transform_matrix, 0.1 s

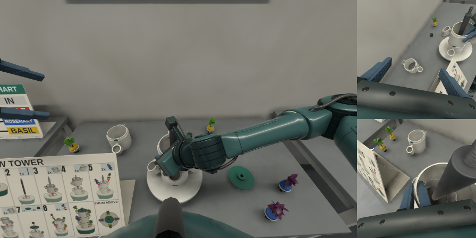R 376 40 240, 45 53 -71, 76 -65 0, 11. L 425 322 444, 57 -48 -67, -82 -38 -42, 110. Base. Camera 114 -4 624, 75 -4 -66, -5 -100 0
right matrix: 0.463 0.761 0.454 0.376 0.542 -0.648 0.534 0.040 0.701 -0.001 -0.713 0.240; gripper: 0.011
left matrix: 0.050 -0.821 0.568 0.425 -0.787 -0.383 -0.484 0.322 0.615 -0.423 -0.666 0.444; gripper: 0.110
base: 0.000 0.000 0.000

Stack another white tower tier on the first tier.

right matrix: 0.462 0.760 0.457 0.376 0.544 -0.650 0.531 0.040 0.701 0.003 -0.714 0.234; gripper: 0.000
left matrix: 0.050 -0.821 0.568 0.425 -0.787 -0.383 -0.484 0.322 0.615 -0.423 -0.665 0.444
